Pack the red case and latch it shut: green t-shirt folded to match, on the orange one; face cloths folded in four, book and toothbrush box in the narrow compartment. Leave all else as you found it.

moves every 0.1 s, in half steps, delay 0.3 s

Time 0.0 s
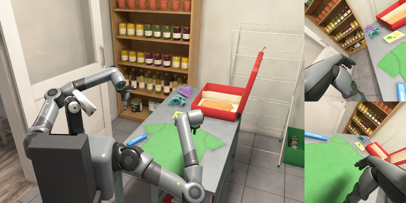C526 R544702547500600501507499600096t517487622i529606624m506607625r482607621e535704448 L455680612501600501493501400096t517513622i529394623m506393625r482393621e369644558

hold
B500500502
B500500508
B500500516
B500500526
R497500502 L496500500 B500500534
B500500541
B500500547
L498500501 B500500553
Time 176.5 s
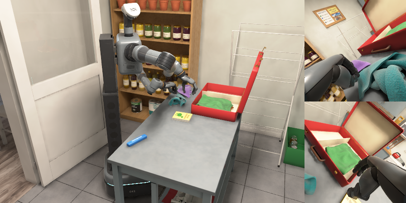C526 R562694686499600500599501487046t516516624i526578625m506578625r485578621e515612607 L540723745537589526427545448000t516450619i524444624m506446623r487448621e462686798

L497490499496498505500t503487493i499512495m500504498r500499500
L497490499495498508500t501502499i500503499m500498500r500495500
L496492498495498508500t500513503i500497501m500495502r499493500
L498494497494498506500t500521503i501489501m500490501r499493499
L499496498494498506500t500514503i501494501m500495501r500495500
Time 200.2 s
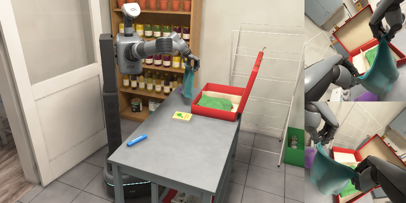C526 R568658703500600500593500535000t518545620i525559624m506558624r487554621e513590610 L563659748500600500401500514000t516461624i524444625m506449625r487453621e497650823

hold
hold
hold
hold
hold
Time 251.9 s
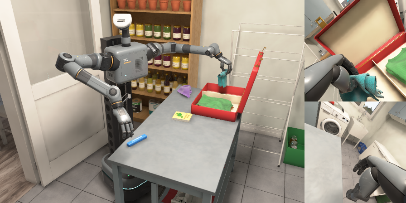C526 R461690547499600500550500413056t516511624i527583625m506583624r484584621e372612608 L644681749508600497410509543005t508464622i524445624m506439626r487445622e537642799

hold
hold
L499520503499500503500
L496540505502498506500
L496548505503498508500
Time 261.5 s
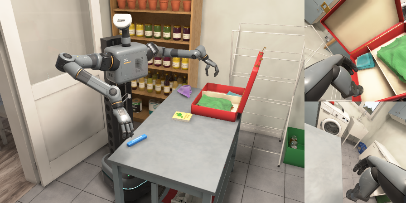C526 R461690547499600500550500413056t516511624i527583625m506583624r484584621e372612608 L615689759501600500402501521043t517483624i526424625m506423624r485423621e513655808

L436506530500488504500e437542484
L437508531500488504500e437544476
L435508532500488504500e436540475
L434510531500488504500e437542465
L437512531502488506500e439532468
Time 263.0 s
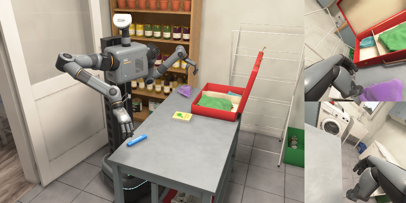C526 R461690547499600500550500413056t516511624i527583625m506583624r484584621e372612608 L577693778495600500400495496043t517483624i526424625m506423624r485423621e488700766

hold
L502502499500502500500m500501500r500501500
L504506495500514500500
L509510492500528500500t500499500i500501500
L511510491500534500500e495492529
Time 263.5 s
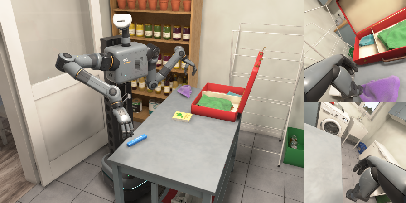C526 R461690547499600500550500413056t516511624i527583625m506583624r484584621e372612608 L574694778493600500400493495043t517483624i526424625m506423624r485423621e494704755

L510512489500534500500r500501500e486488545
L510512489500534500500m500501500e482484550
L507512488500534500500i500501500m500499500r500501500e482482550
L504510488500534500500t500499500m500501500r500501500e482478550
L502510489500534500500i500501500m500502500r500501500e482476550
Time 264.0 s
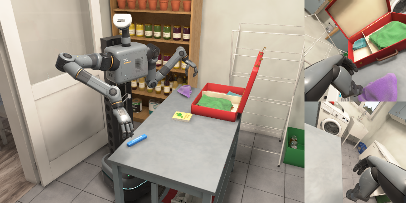C526 R461690547499600500550500413056t516511624i527583625m506583624r484584621e372612608 L577696776493600501402493518041t517482624i526424625m506424624r485424621e492703761

L501512490500534500500t500496499i500503499m500501500e484474549
L499512491500534500500t500499500i500501500m500501500e485474548
L496512491498534501500e485472548
L495512489498534501500e488470544
L493512490499534498500e493478530
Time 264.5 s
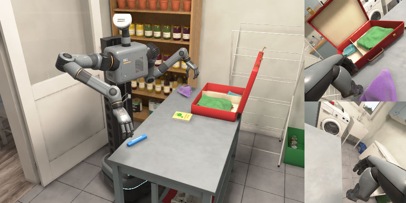C526 R461690547499600500550500413056t516511624i527583625m506583624r484584621e372612608 L578699773494600504413492548038t517481624i526426625m506425624r485425621e487697774

L492512488499534498500
L494510487500534500500
L494510487500534500500
L493512485500534500500
L493512485500534500500
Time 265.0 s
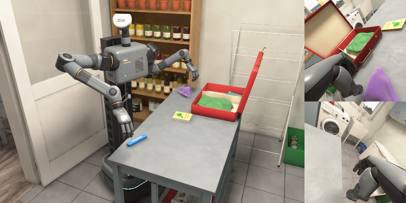C526 R461690547499600500550500413056t516511624i527583625m506583624r484584621e372612608 L576702771495600505433493574038t517481624i526426625m506426624r485425621e485690784

L494512487498534501500e509484521
L492512488500534500500e506472532
L492512488500534500500e507476526
L491510487500534500500e511486517
L490510488500534500500e511480521
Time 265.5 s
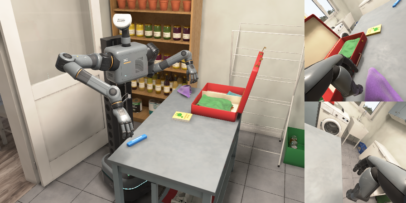C526 R461690547500600500550500413056t516511624i527583625m506583624r484584621e372612608 L575705767497600506460493591038t517481624i526426625m506426624r485425621e488688788

L488512489500534500500e510470530
L487512492501534502500e511474524
L487510492500534500500
L487510492502534499500
L486512490502534499500e512478518
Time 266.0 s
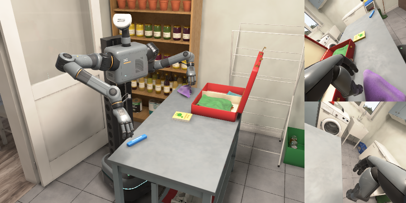C526 R461690547499600500550500413056t516511624i527583625m506583624r484584621e372612608 L573709763499600508491492599038t517481624i526426625m506426624r485425621e490681795

L486512490501534502500e516466528
L487512492500534500500e516474521
L490512492500534500500
L490512492500534500500
L490512492500534500500
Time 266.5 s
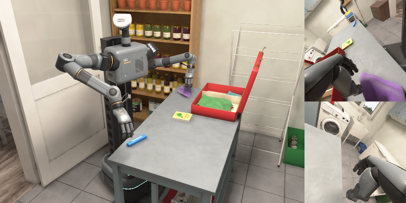C526 R461690547499600500550500413056t516511624i527583625m506583624r484584621e372612608 L569712761502600509523491597038t517481624i526426625m506426624r485425621e493676799

L487512492500534500500e518478512
L488512493500534500500e520466520
L490512495500532500500e521472515
L488512493500534500500
L488512493500534500500
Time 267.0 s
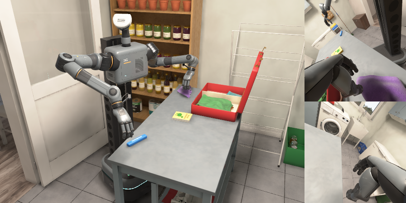C526 R461690547499600500550500413056t516511624i527583625m506583624r484584621e372612608 L567715759504600508552491585038t517481624i526426625m506426624r485425621e498672802

L491512494500534500500
L492512495500532500500e522480507
L493506497500520500500e514480507
L497502499
hold
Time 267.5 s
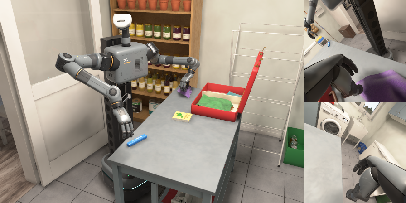C526 R461690547499600500550500413056t516511624i527583625m506583624r484584621e372612608 L564718757506600506576491564038t517481624i526426625m506426624r485425621e503667804

L500500500
L500502500
L502512496
L507522493
L507524493
L504524495497500499500
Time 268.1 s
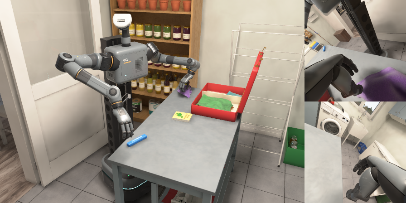C526 R461690547499600500550500413056t516511624i527583625m506583624r484584621e372612608 L563719756507600505582491557038t517481624i526426625m506426624r485425621e505665805

L502524496
L500524500
L500522500
L500520500
L500514500
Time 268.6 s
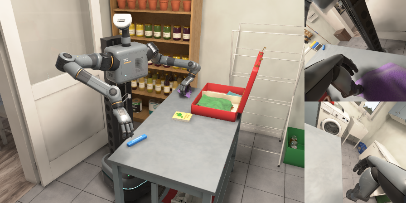C526 R461690547499600500550500413056t516511624i527583625m506583624r484584621e372612608 L564726755507600504582492557038t517481624i526426625m506426624r485425621e506667804

hold
hold
hold
hold
L500502500
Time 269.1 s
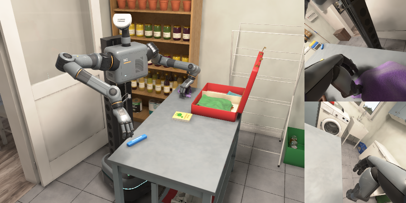C526 R461690547500600500550500413056t516511624i527583625m506583624r484584621e372612608 L564730755507600504582492557038t517481624i526426625m506426624r485425621e506668803

L500506500
L500510500t500500499
L503514501
L503512501
L500506500t499500500
L500502500
hold
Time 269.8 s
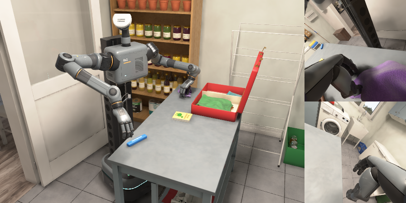C526 R461690547500600500550500413056t516511624i527583625m506583624r484584621e372612608 L564732755507600505582492557038t517480623i526426625m506426624r485425621e506669803

L501504502t499500501
hold
L500504500
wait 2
Lt500499500i500502500m500501500r500501500
L503506501502500499500t500497500r501506500
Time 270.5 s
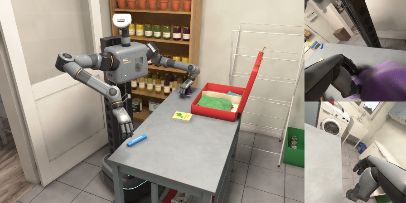C526 R461690547500600500550500413056t516511624i527583625m506583624r484584621e372612608 L564732755508600505582491557038t517480624i526426625m506426624r485425621e506668803

L503504501504500495500t500499500i500501500r500503500
L503504501506500491500t500499500i500501500r500504500
L504504502506500491500t500490498i500506499m500503500r500504500
L504502502504500495500t500498500i500504500r500502500
L504502502501500497500t500497500i500503500m500505500r500502500
L505502504i500502500m500504500
L505502504t500494499i500504499m500502500r500504500
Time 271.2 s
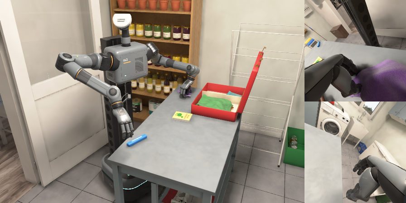C526 R461690547500600500550500413056t516511624i527583625m506583624r484584621e372612608 L565732756513599509581484557032t517476623i526429625m506427624r485431621e505668803

L505504504t501483495i499511497m500504498r500504500
L505504504t502473490i499517495m500507497r500504500
L505502504t503475490m500507497r500503500
Lt502483493i499511496m500506499r500503500
L503502505t502485494i499512496m500504500r500503500
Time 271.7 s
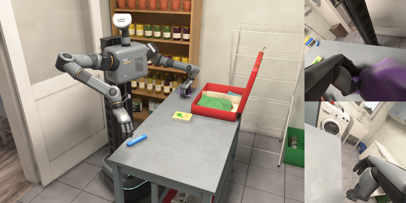C526 R461690547500600500550500413056t516511624i527583625m506583624r484584621e372612608 L566732756515598510581483556018t517469622i525436624m506433624r486435621e505668803

L505504504t503484494i499513496m500504500r500503500
L505502504t503484493i499514495m500505499r500503500
L506502506t503483493i499515495m500506499r500503500
L506504506t503482492i499516494m500506498r500503500
L507504503m500506498
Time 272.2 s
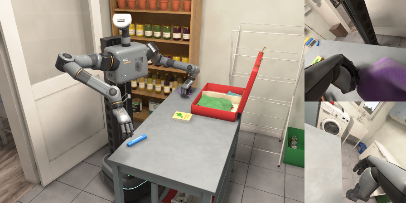C526 R461690547500600500550500413056t516511624i527583625m506583624r484584621e372612608 L567732757514599509581483556002t517458619i525440623m506439623r486440621e506668803

L505504504t503481492i499517494m500507498r500502500
hold
Lt503480491r500502500
Lt503479490i499518493m500507497r500502500
Lm500508497
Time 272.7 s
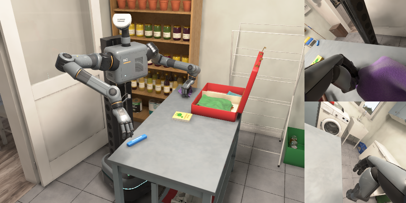C526 R461690547500600500550500413056t516511624i527583625m506583624r484584621e372612608 L568732758514599509581483556001t517458620i525441624m506440623r487444621e507668803

hold
Lr500501500
Lt503478490i498518493
hold
Li498519493r500501500
Lm500508496
Lt503477489m500509496r500501500
L503500501i498519492r500501500
L503490501501500502500r500501500
L502482503499500503500
L501476502498500504500
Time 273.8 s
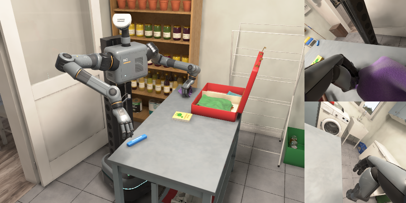C526 R461690547500600500550500413056t516511624i527583625m506583624r484584621e372612608 L568732758514599509581483556000t517458621i524442625m506442624r487447621e507667803

L500470500498500504500
L500468500498500504500
L502464499497500507500
L503462498495498508500e515486505
L506458494494496509500i498519492e521472510
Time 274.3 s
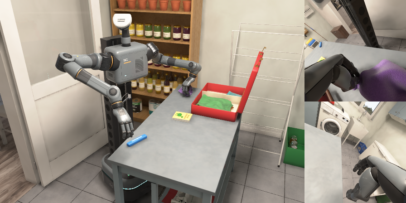C526 R461690547499600500550500413056t516511624i527583625m506583624r484584621e372612608 L568726758512599508581486557000t517458621i524443625m506442624r487448621e507666804

L506454491492494513500e522472507
L506448487490494514500e525470505
L507444486490492514500r500501500e526464507
L505460490492494510500t504476489
L503482493
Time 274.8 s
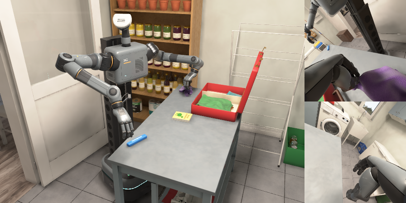C526 R461690547500600500550500413056t516511624i527583625m506583624r484584621e372612608 L569714756503600502580496560000t516458621i524443625m506442624r487448621e511662805

hold
Lm500510496
Li498520491
Lt504476488r500501500
hold
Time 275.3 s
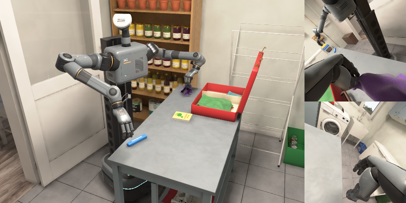C526 R461690547499600500550500413056t516511624i527583625m506583624r484584621e372612608 L570707754497600498578503563000t516457622i524443625m506442625r487449621e515657806

L501494502501498502500
L504476500499494503500
L507460496498492501500
L508454495498490501500
L509452492498488504500
L509452492498488504500
L511452491497488502500
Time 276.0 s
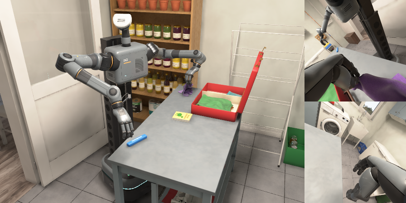C526 R461690547499600500550500413056t516511624i527583625m506583624r484584621e372612608 L571701753497600497575504566000t516457622i524443625m506442625r487450621e515657806

L511454491497488502500e508486502
L510454489498488504500e510486501
L510452486499486503500
L512452485498486501500
L510452486497486502500
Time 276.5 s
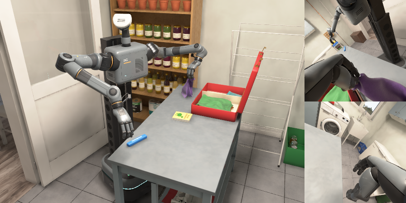C526 R461690547499600500550500413056t516511624i527583625m506583624r484584621e372612608 L574689751495600494567508574000t516457622i524443625m506442625r487450621e517654806

L510452486497486502500
L511448484497484502500
L510446479497484502500
L510446475497484502500e516480499
L509444470497484502500
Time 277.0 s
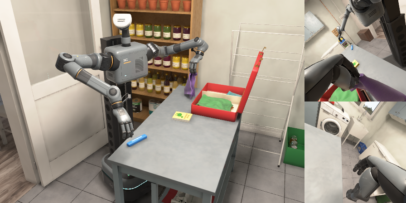C526 R461690547499600500550500413056t516511624i527583625m506583624r484584621e372612608 L577675747494599491556510582000t516457622i524444625m506442625r487450621e520652806

L510442467497482502500
L509442463497482502500
L507444460497480502500
L506446458498480501500
L505452456498482501500
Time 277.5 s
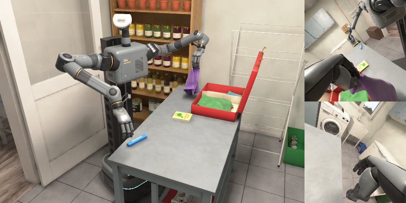C526 R461690547500600500550500413056t516511624i527583625m506583624r484584621e372612608 L580660739494599488542514590000t515457622i524444625m506442625r487450621e524648805

L504456455496482500500e516478495
L504462455496482500500
L504468455497482499500
L502474451497482499500
L500478448498482501500
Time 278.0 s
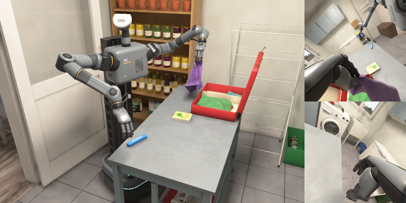C526 R461690547499600500550500413056t516511624i527583625m506583624r484584621e372612608 L581647727495599484526516595000t515457621i524444625m506442625r487450621e530644803

L497478444498482501500
L494478439497484499500
L494480435497484499500
L493482433497482499500e515464490
L491482432497482499500
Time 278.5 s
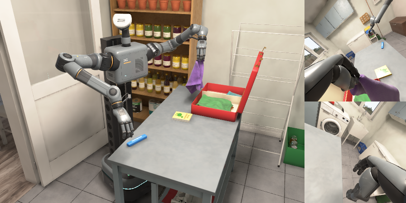C526 R461690547499600500550500413056t516511624i527583625m506583624r484584621e372612608 L582640713497598482510518598000t515457621i524445625m506442625r487450621e534639801

L490484430497484499500
L489486428497484499500
L489488428499484498500
L490490430499482498500
L490492430497484499500
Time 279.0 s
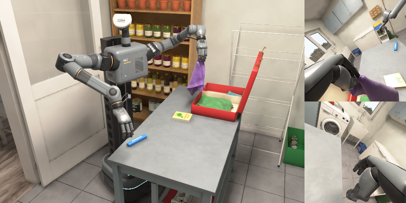C526 R461690547499600500550500413056t516511624i527583625m506583624r484584621e372612608 L580635694500598481495519598000t514457621i524445625m506442625r487450621e539630798

L490494430498484501500
L493498433498484501500m500511495
L494500435497484499500
L494502435499484498500
L494502435499486498500
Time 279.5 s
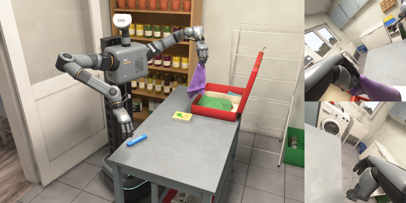C526 R461690547499600500550500413056t516511624i527583625m506583624r484584621e372612608 L578633674503598481480520596000t514457621i524445624m506442625r487450621e546618790

L495502437499486498500
L495504437498484501500
L494504435498484501500
L495506437499486498500
L492506436499486498500
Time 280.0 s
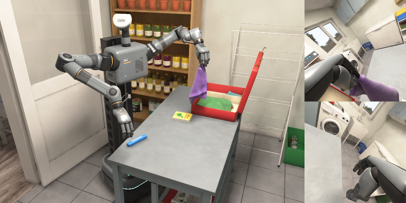C526 R461690547499600500550500413056t516511624i527583625m506583624r484584621e372612608 L577633657507598481467520592000t514457621i524445624m506442625r487450621e550606778

L495508437500486500500
L495508437500486500500e505474435
L495510437500486500500
L495512437499486498500
L495514437499486498500
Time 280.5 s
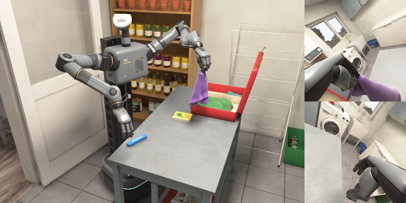C526 R461690547499600500550500413056t516511624i527583625m506583624r484584621e372612608 L575635639509598482455520587000t514457621i524446624m506441625r487450621e552595762

L495514437500486500500
L495516437500488500500
L495516444499490498500e507514441
L497510469e514524470
L503502493498496501500
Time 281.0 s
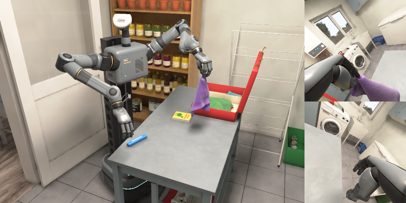C526 R461690547499600500550500413056t516511624i527583625m506583624r484584621e372612608 L574639622511598484444520580000t513457621i524446624m506441625r487450621e552589743

hold
hold
hold
hold
L499502498
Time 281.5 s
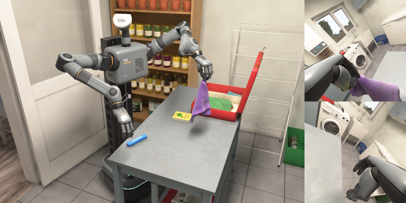C526 R461690547499600500550500413056t516511624i527583625m506583624r484584621e372612608 L574640616512598484441520578000t513457621i524446624m506441625r487450621e553591735

hold
L498500501
hold
hold
hold
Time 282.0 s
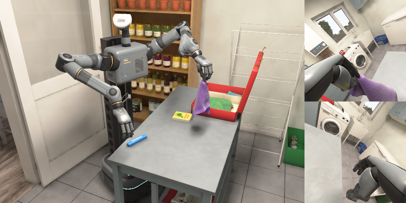C526 R461690547499600500550500413056t516511624i527583625m506583624r484584621e372612608 L574641616512598484441520578000t513457621i524446624m506441625r487450621e553591735

hold
hold
hold
hold
hold
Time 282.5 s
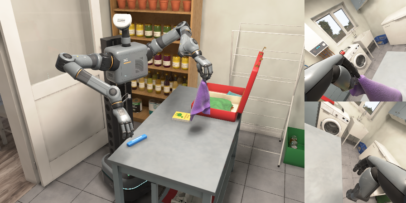C526 R461690547499600500550500413056t516511624i527583625m506583624r484584621e372612608 L574641616512598484441520578000t513457621i524446624m506441625r487450621e553591735

hold
hold
hold
hold
hold
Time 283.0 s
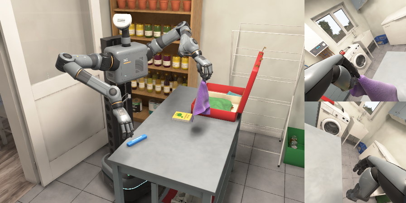C526 R461690547499600500550500413056t516511624i527583625m506583624r484584621e372612608 L574641616512598484441520578000t513457621i524446624m506441625r487450621e553591735

hold
hold
hold
hold
hold
